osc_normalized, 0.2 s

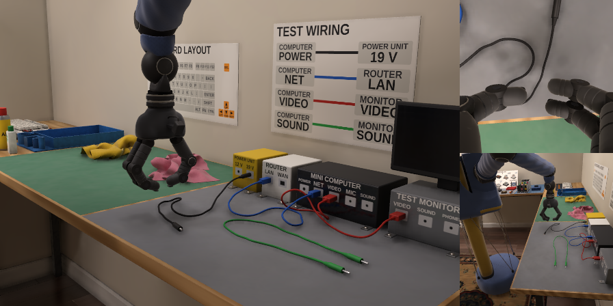R 435 -566 58, 0 0 -100, -75 66 0, 25, tips 0 -24 158, 15 24 160, -15 23 160. Base. Camera -515 -972 345, 95 25 -20, 26 -97 1

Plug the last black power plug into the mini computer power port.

[-0.036, -0.033, 0.006, 0.001, 0.002, -0.376, 0.74, 0.000, 0.005, -0.001, 0.000, -0.006, -0.001, 0.000, -0.007, -0.001, 0.000, 0.000, 0.000]
